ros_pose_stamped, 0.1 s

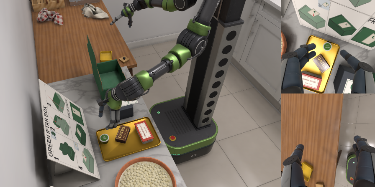R 328 -491 910, 37 -31 -88, -93 -15 -34, 126, tips 0 -75 146, 12 74 147, -12 74 147. L 659 362 967, 42 11 -90, 25 -97 0, 63, tips 0 41 145, 12 -40 147, -12 -40 147. Base. Camera 753 1055 1837, -24 -65 -72, -94 35 0
right_pose: {position: {x: 0.3285, y: -0.4906, z: 0.9098}, orientation: {x: -0.717, y: 0.651, z: -0.250, w: 0.009}}
right_gripper: {position: 0.1261}
right_thumb: {thumb_x: 0.0000, thumb_y: -0.0748, thumb_z: 0.1456}
right_index: {index_x: 0.0115, index_y: 0.0736, index_z: 0.1467}
right_middle: {middle_x: -0.0115, middle_y: 0.0736, middle_z: 0.1467}
left_pose: {position: {x: 0.6589, y: 0.3616, z: 0.9673}, orientation: {x: -0.967, y: -0.124, z: -0.223, w: 0.029}}
left_gripper: {position: 0.0634}
left_thumb: {thumb_x: 0.0000, thumb_y: 0.0406, thumb_z: 0.1452}
left_index: {index_x: 0.0115, index_y: -0.0398, index_z: 0.1465}
left_middle: {middle_x: -0.0115, middle_y: -0.0398, middle_z: 0.1465}
base: {forward: 0.0000, left: 0.0000, turn_left: 0.000}

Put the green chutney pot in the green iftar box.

right_pose: {position: {x: 0.3290, y: -0.4900, z: 0.8807}, orientation: {x: -0.717, y: 0.651, z: -0.250, w: 0.009}}
left_pose: {position: {x: 0.6589, y: 0.3614, z: 0.9381}, orientation: {x: -0.967, y: -0.124, z: -0.223, w: 0.028}}
left_gripper: {position: 0.0637}
left_thumb: {thumb_x: 0.0000, thumb_y: 0.0409, thumb_z: 0.1452}
left_index: {index_x: 0.0115, index_y: -0.0405, index_z: 0.1464}
left_middle: {middle_x: -0.0115, middle_y: -0.0405, middle_z: 0.1464}
base: {forward: -0.0002, left: -0.0001, turn_left: 0.000}
